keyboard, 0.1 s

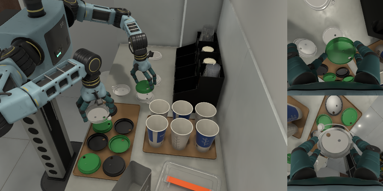R -174 636 619, 0 100 0, -90 0 -44, 81, tips 18 -48 131, 19 49 131, -19 50 131, -19 -49 131. L 0 742 934, 10 99 -1, 78 -9 -61, 112, tips 19 53 131, 19 -92 115, -19 -29 132, -19 62 130. Base. Camera 855, 0 67 74, 100 0 0

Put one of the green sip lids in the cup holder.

R> x15 L> d13 r7 w17 q2 l1
